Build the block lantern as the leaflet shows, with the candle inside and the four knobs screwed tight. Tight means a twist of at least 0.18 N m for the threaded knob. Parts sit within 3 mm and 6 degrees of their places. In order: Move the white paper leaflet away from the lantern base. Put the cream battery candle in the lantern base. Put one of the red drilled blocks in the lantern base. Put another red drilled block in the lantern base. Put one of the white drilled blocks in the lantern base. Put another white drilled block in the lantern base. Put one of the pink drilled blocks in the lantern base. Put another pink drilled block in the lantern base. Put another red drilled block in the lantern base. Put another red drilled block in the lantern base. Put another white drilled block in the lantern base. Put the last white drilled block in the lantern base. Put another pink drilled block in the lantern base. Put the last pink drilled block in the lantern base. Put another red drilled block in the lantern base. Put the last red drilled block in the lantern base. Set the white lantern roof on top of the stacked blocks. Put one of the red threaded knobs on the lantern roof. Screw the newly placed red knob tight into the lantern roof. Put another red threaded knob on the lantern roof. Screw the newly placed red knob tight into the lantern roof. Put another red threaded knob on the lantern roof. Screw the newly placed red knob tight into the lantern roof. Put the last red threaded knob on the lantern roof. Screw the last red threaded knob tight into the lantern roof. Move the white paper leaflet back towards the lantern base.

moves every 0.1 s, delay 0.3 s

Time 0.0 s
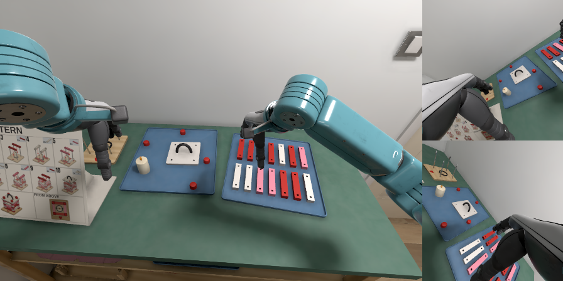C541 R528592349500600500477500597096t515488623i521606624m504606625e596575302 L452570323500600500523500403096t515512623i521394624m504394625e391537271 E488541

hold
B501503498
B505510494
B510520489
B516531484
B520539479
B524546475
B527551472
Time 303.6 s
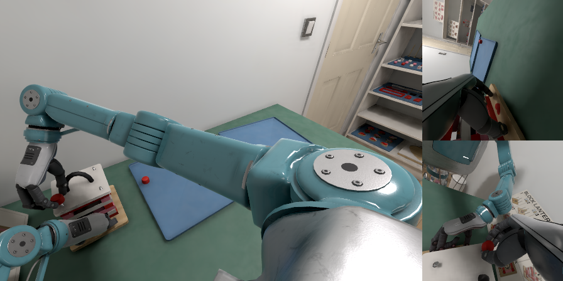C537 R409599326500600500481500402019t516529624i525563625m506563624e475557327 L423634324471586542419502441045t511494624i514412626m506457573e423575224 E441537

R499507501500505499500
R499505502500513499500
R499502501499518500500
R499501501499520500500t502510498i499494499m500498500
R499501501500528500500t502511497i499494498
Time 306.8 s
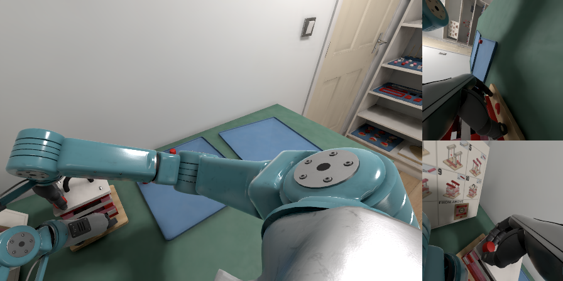C537 R409603326501600500416501554024t514527625i524565626m506566625e494582332 L423634324471586542419502441045t511494624i514412625m506457573e422575224 E441537

R499500502499445501500
R499501502499445500500m500501500
R498500501499446500500t500503500i500498500m500500501
R498500501499452500500t500502500i500499500m500500501
R499501501500461500500t501506499i499497500m500498500
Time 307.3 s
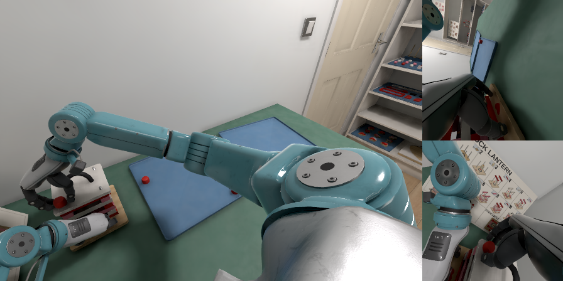C537 R409603326501600501409501458028t515525625i524568626m506568625e497575339 L423634324471586542419502441045t510494624i514412625m506457573e422575224 E441537

R499501501500468500500t500504500i500497500m500496500
R499501501500476500500t500504499m500497499
R499501501500497500500t500508498i500496499m500496499
R499502501501518500500t500513496i499495498m500495498
R500501501501529500500m500496498
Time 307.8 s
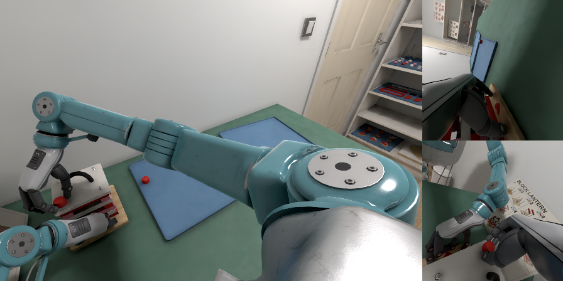C537 R409603326500600499467500405023t516528624i524565626m506566625e479562330 L423634324471586542419502441045t511494624i514412625m506457573e422575224 E441537

R499501501500536500500t501513497i499495499m500495498
R499501501500545500500
R499501501500552500500
R499501500499555500500t502511497
R499501500499555501500t502509498i499497499m500497499
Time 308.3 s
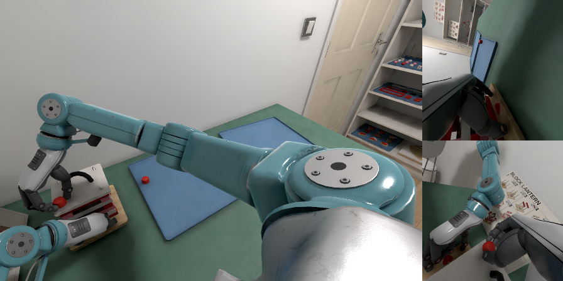C537 R409603326501600500448501414018t514530624i524563625m506564625e487568335 L423634324471586542419502441045t511494624i514412625m506457573e422575224 E441537

R499501500500555500500t502507498i500498499m500498499
R499501500500555500500t502505499
R499501500500555500500t502504499i500499500m500498500
R498501500500555500500t502505499i499498500m500497499
R498501500500555500500t501506499
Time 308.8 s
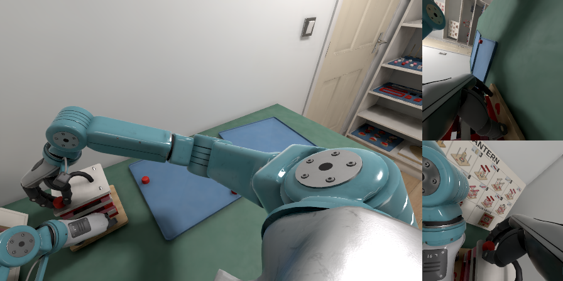C537 R409603326500600500400501493018t515530624i524563625m507564625e499578339 L423634324471586542419502441045t510494624i514412625m506457573e422575224 E441537

Rt500503499i500499499m500498499
R500501501500489499500t499500500i501500500m500501500e506497508
R500501502500457499500t500499500i501502500m500501500
R501501502500446499500t500498500i500502500m500502500
R500501502500445499500t500498500i500503500m500503500
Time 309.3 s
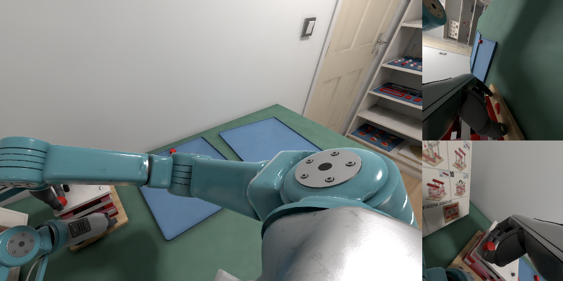C537 R409603326499600500438500579019t515530624i524563625m507565625e489581329 L423634325471586542419502441045t510494624i513412625m506457573e423575224 E441537

R499501502499445500500t500498500i500503500
R499501502499445500500t500498500
R499501502499445500500t500498500
R499500502499444500500
R499500501499445500500i499501500
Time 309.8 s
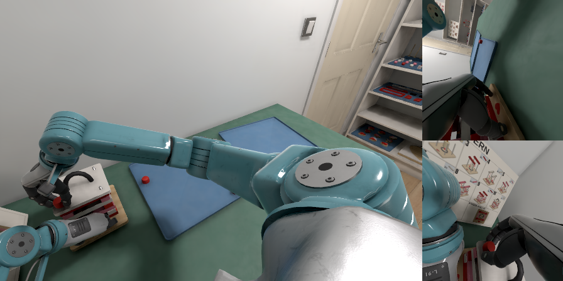C537 R409603326501600501400501501025t516527624i524566625m507568625e500577339 L423633324471586542419502441045t510494624i513412625m506457573e422575224 E441537

R498500501499450500500t500504500i499496500m500495500
R498501501499460500500t500505500i499498500m500498500
R499501501500467500500t500502500
R499501501500472500500t500502500m500499500
R499501501501492500500t500506498i500497499m500497499
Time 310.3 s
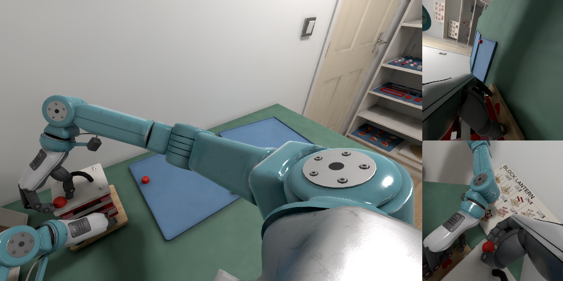C537 R409603326500600500443500418026t516526624i524567625m507568625e487567336 L423633324471586542419502441045t510494624i513412625m506457573e422575224 E441537

R499501501501515499500t500511497i500495499m499495499
R500501502501528500500t500514496i500494498m499495498
R500501501500534500500i499494499m500495499
R500501500500543500500t503512497
R500501500500551500500m500496499e539520518
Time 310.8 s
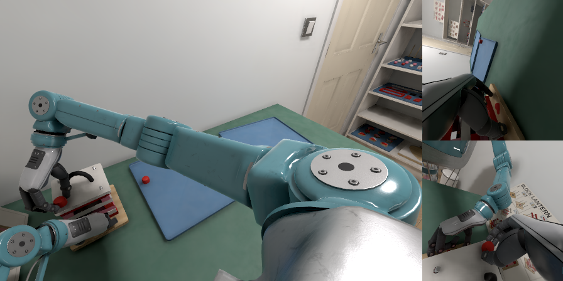C537 R409603326500600500466500406020t515529624i524564625m507564625e480562331 L423633324471586542419502441045t510494624i513412625m506457573e422575224 E441537

R500501500499555500500t504511497
R500501499499555500500t504508498i499496499m500497499
R499501499500555500500t504506499i500497499m500498499
R499501499500555500500t504505499m500499499
R499501499500555500500t503504499i500497499
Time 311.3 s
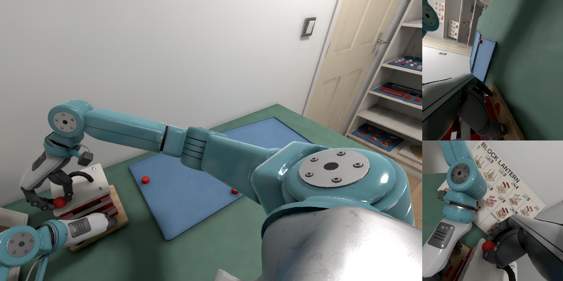C537 R409603326501600501413501451018t514531624i524564625m506563625e498573340 L423634324471586542419502441045t511494624i513412625m506457573e423575224 E441537

R498501499500555500500
R498501500500555500500
R499500500501539500500t502503500i499498500m500499500
R499500500501498499500t500501500i500500501m500499500
R499501501501462499500t500499500i500501500m500501500
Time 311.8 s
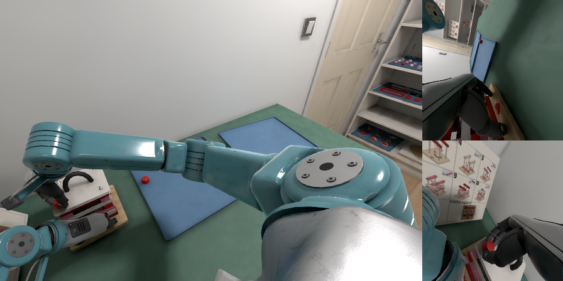C537 R409603326500600499417501555019t515530624i524564625m506564625e495578335 L423634324471586542419502441045t511494624i513412625m506457573e422575224 E441537

R500501501500447499500t500499500i500502500m500501500
R500501501500445499500t500498500m500502500
R499501502499445500500t500498500i500503500m500502500
R499501502499445500500t500498500
R499501503499446500500t500498500
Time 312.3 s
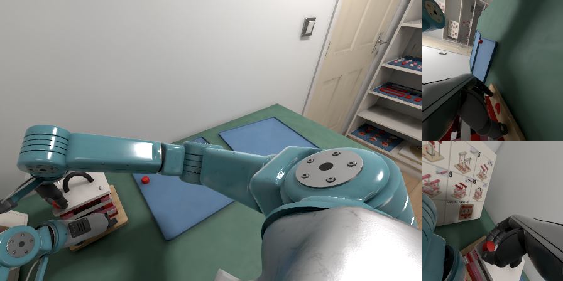C537 R409603326500600500410500543022t515529624i524565626m506566625e496578336 L423634324471586542419502441045t511494624i513412625m506457573e422575224 E441537

R499501502499446500500
R498501502499445500500
R498500501499448500500t500504500i500495500m500496500
R499500500500458501500t501505499i500498499m500499499
R499501501500466500500t500502500i500498500m500499500
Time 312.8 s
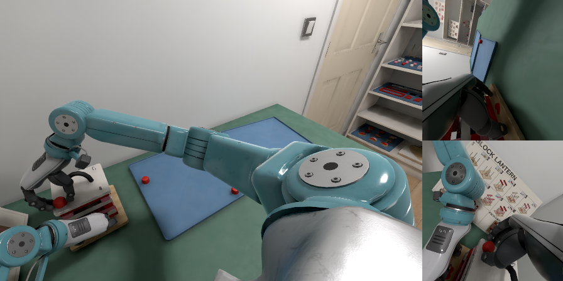C537 R409603326501600500415501448027t515526624i524568626m506568625e496572340 L423634324471586542419502441045t510494624i513412625m506457573e422575224 E441537

R499502502500470500500t500502500i500499500m500499500
R498501500501487500500t500506499i499496500m500497500
R499501501501511500500t501512497i499494499m500495499
R500501502501526499500t501515496i499494498m500495498
R500501501500532499500t501511497m500496499
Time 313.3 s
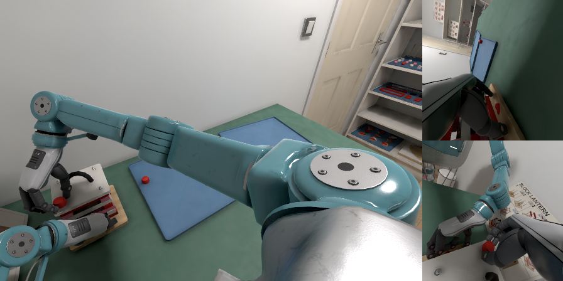C537 R409603326500600499468499405023t515528624i524566625m506566625e477559329 L423634324471586542419502441045t511494624i513412625m506457573e422575224 E441537

R499501500500542500500t501509498e539522522
R500501501500550500500i500496499
R500501500500554500500m500497499
R500501500499555500500t502508498
R500501500499555501500t502507498i499497499m500497499
